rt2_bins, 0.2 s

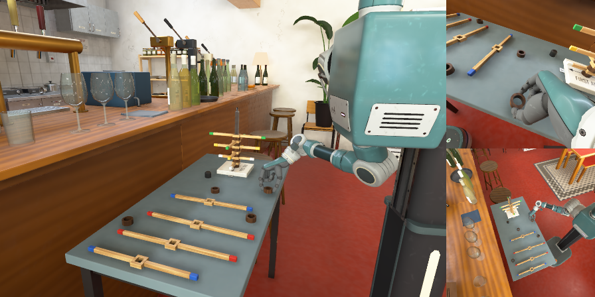R 215 -440 757, 11 40 -91, 98 -21 2, 17, tips 15 24 124, 16 69 125, 7 43 69, -10 40 61, -21 40 56. Base. Camera 264 592 1215, 13 -95 -28, -99 -13 1

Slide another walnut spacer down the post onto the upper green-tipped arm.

0 131 123 160 128 128 126 249 128 122 130 127 131 129 128 128 126 128 128 126 128 128 127 128 128 128
